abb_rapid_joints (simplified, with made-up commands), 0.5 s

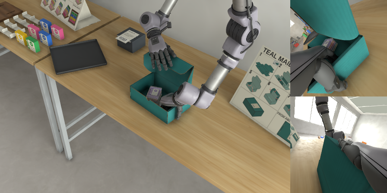R joints -46 6 81 -94 60 63, 29 -74 987, -13 46 -88, 48 81 35, 29, tips 56 104 74, 30 143 97, 5 154 102, -20 145 98, -44 121 88. L joints -25 -2 57 -128 45 49, 92 72 838, 0 3 -100, -3 100 3, 52, tips 15 -13 124, 24 -81 125, 5 -81 125, -14 -81 122, -35 -81 109. Torso joints 788. Base. Camera 757 937 1915, -38 -64 -67, -86 51 0
T_ROB_R: MoveAbsJ [-46.2,5.6,81.4,-93.5,60.3,62.9], v10, fine, tool0;
T_ROB_R: g_MoveTo 29.4;
T_ROB_R: Set_thumb [55.5,103.9,74.2];
T_ROB_R: Set_index [30.3,142.9,96.9];
T_ROB_R: Set_middle [5.0,153.6,102.1];
T_ROB_R: Set_ring [-20.1,144.5,97.6];
T_ROB_R: Set_little [-43.9,120.5,87.5];
T_ROB_L: MoveAbsJ [-24.9,-1.6,57.4,-128.3,45.3,49.3], v10, fine, tool0;
T_ROB_L: g_MoveTo 52.4;
T_ROB_L: Set_thumb [15.3,-13.1,124.2];
T_ROB_L: Set_index [23.5,-80.6,125.5];
T_ROB_L: Set_middle [5.0,-80.6,125.2];
T_ROB_L: Set_ring [-13.8,-80.9,121.5];
T_ROB_L: Set_little [-35.1,-80.5,109.3];
Set_torso [787.8];
Set_base [0.0,0.0,0.0];

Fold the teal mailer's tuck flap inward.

T_ROB_R: MoveAbsJ [-45.4,7.0,83.7,-102.7,61.9,81.3], v80, fine, tool0;
T_ROB_R: g_MoveTo 29.2;
T_ROB_R: Set_index [30.5,143.0,96.5];
T_ROB_R: Set_middle [5.0,153.2,101.8];
T_ROB_R: Set_ring [-20.3,144.9,97.4];
T_ROB_R: Set_little [-45.0,123.9,81.6];
T_ROB_L: MoveAbsJ [-24.4,-2.0,56.3,-129.4,43.9,49.6], v10, fine, tool0;
T_ROB_L: g_MoveTo 57.0;
T_ROB_L: Set_thumb [15.4,-13.2,124.2];
T_ROB_L: Set_index [23.5,-84.1,125.4];
T_ROB_L: Set_middle [5.0,-86.6,127.3];
T_ROB_L: Set_ring [-13.7,-81.1,121.5];
T_ROB_L: Set_little [-34.9,-80.0,109.2];
Set_base [0.1,0.0,0.0];
